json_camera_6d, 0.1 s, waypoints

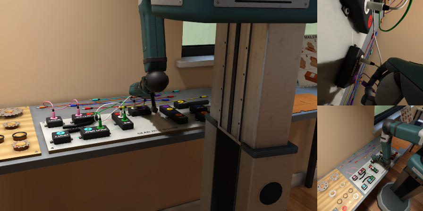R -48 -34 1262, 32 24 92, -92 -16 37, 0, tips 19 37 106, 19 55 108, 6 45 64. Base. Camera 426, 2 -95 -31
{"arm": {"position": [-0.048, -0.034, 1.262], "rotation": [-0.236, 0.958, -0.164, -0.916, -0.163, 0.366], "gripper": 0.000, "thumb": [0.019, 0.037, 0.106], "index": [0.019, 0.055, 0.108], "middle": [0.006, 0.045, 0.064]}, "base": [0.000, 0.000, 0.000]}

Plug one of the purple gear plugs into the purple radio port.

{"arm": {"position": [-0.048, -0.034, 1.262], "rotation": [-0.238, 0.957, -0.168, -0.917, -0.165, 0.363], "gripper": 0.000, "thumb": [0.019, 0.049, 0.099], "index": [0.021, 0.042, 0.100], "middle": [0.006, 0.044, 0.065]}, "base": [0.001, 0.000, -0.001]}
